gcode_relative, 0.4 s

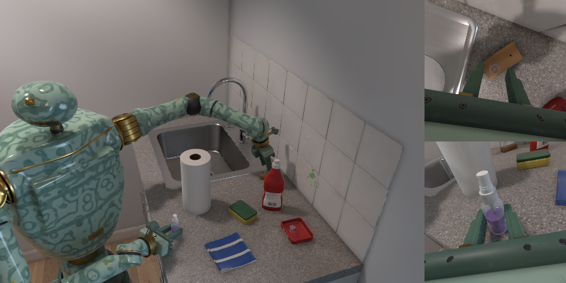R 350 189 31, -2 97 -25, 100 2 1, 29. L 420 682 68, 14 25 -96, 89 -46 1, 36. Base. Camera 993 -401 909, -54 67 -51, 78 63 0

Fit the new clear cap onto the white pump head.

T1 G91 G1 X0.0 Y0.0 Z0.0 A0.0 B0.0 C0.0 S0.0
T2 G91 G1 X0.7 Y0.4 Z-21.7
